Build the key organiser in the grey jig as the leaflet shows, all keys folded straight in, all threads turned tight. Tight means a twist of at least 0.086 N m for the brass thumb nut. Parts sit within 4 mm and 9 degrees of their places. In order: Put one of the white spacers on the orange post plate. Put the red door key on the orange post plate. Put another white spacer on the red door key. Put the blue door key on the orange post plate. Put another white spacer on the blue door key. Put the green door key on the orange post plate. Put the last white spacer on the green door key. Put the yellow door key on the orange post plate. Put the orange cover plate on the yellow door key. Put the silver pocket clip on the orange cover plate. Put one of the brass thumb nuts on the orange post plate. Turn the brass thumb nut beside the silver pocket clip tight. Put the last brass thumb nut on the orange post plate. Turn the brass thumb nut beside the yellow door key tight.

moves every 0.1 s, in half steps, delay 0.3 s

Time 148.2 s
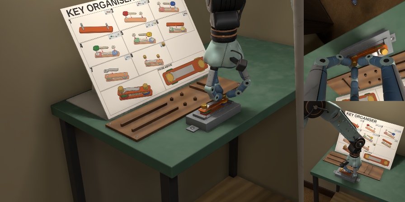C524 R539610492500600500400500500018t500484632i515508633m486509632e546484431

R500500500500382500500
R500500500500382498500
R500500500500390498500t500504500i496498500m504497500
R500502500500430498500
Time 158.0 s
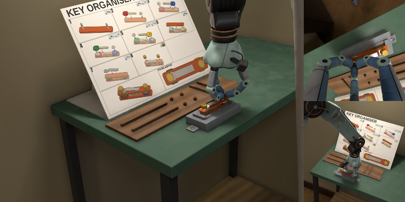C524 R539610492500600500405500530008t500488632i510506632m489506632e546484431

R500500500500592500500
R500500500500572500500
R500500500500564502500
R500500500500562502500t500508495i489495492m510492492
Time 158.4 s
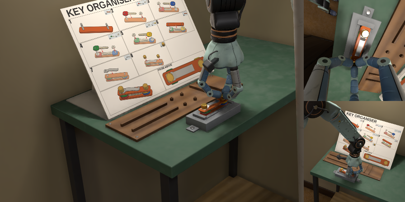C524 R539610492500600500458500591008t500488632i510506632m489506632e546485431

R500500500500562500500t500506496i491496494m508493494
R500500500500562500500
R500500500502560500500
R500500500502560500500
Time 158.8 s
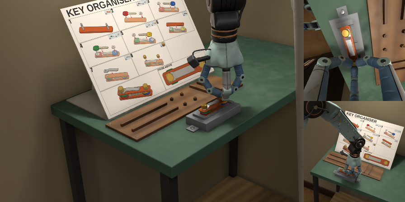C524 R539610492500600500511500599008t500488632i510505632m489506632e546485431

R500500500500562500500
R500502500500562502500
R500502500500562502500
R500502500500562500500i489497492m507492493
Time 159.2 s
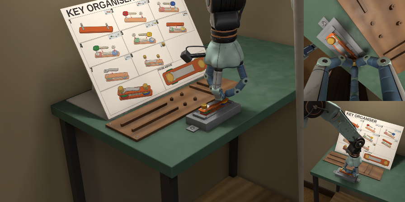C524 R539610492500600500554500584008t500488632i511505633m490506632e546484431

R500502500500562500500i489498493m506492494
R500502500500560500500t500507496i488498492m507491493
R500502500500562500500t500508495i486497490m508490492
R500502500500562500500t500509495i485496489m510489491
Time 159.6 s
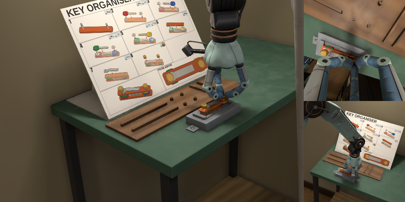C524 R539610492500600500583500556008t500488632i512504633m490507632e546484431

R500502500500562502500
R500502500500562502500i485497489
R500502500500564500500t500509494m509488490
R500502500500562500500
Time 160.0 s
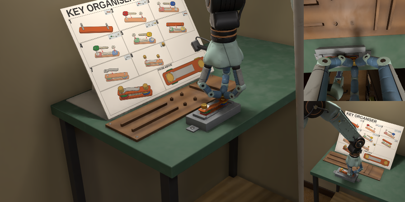C524 R539610492500600500600500508008t500488632i512504633m490507632e546484431

R500502500500562500500
R500502500500560500500i483499488
R500502500500544500500
R500502500500530500500
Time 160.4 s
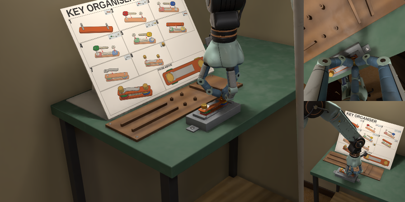C524 R539610492500600500595500468008t500488632i512503633m490508632e546484431

R500502500500522500500m508486490
R500500500500494500500
hold
Ri483500488m508486490
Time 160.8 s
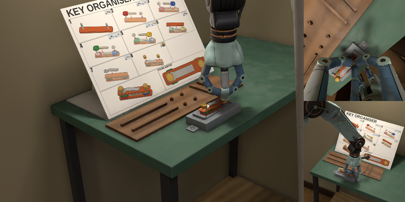C524 R539610492500600500581500441009t500488632i512503633m490508632e546484431

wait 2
Rt500506496i490497493m507493494
Rt500501499i497499499m502498499
Rt500498500i501500500m499501500
Rt500496500i503502500m497502500
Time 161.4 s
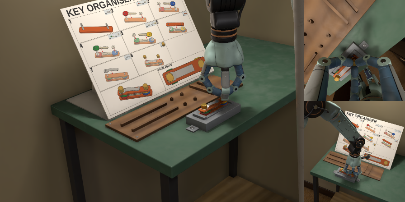C524 R539610492500600500584500445008t500488632i511505632m490507632e546484431

Rt500495500i504502500m496503500
Rt500497500m497502500
Ri502502500m498501500
Rt500499500
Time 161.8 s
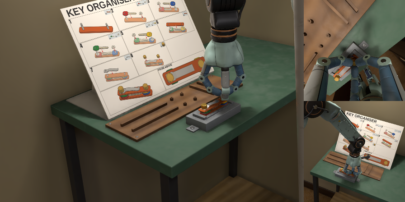C524 R539610492500600500584500445011t500486632i512505632m489507632e546484431

R500496500t500492500i507505500m493503500
R500484502t500489501i509507500m490505500
R500466502504500501500
R500444502512500502500
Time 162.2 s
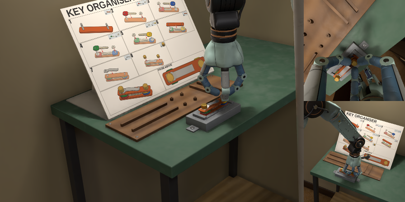C524 R539609492500600500583500445021t500481632i516508632m485510632e546484431

R500424500520500502500
R500412498528498502500m499500500
R499404496536498503500
R500402490540500506500
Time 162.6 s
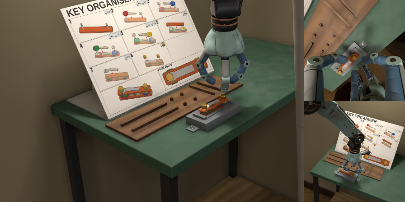C524 R539598492499600509583505445039t500472633i524514632m476514632e547477423

R501406486540500506500
R504412482540500504500
R504422478538500504500
R504436478532500504500
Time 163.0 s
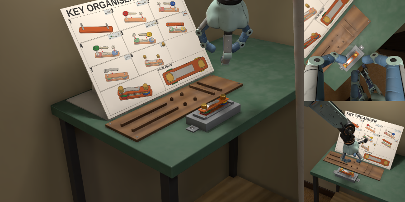C524 R539580492496594533583521449040t500472633i524514632m476514632e549466408

R504454482524500503500
R502470488516500501500
R501482494508500500500
hold
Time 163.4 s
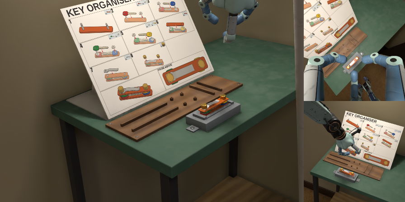C524 R540564488493582556582536457040t500472633i524514632m476514632e552458388

hold
R500500500500500500500
hold
hold
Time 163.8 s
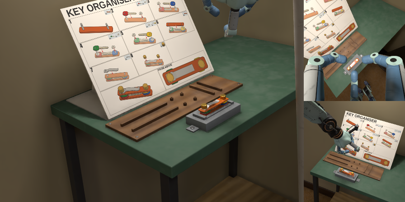C524 R540560487493579561582539459040t500472633i524514632m476514632e553456382

hold
hold
hold
hold
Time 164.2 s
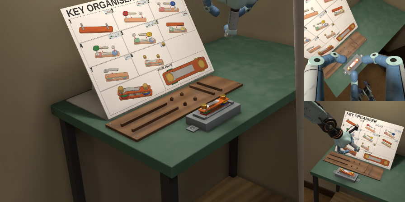C524 R540560487493579561582539459040t500472633i524514632m476514632e553456382

hold
hold
hold
hold
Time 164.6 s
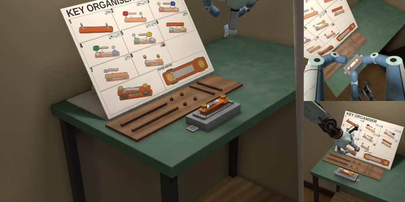C524 R540560487493579561582539459040t500472633i524514632m476514632e553456382

done
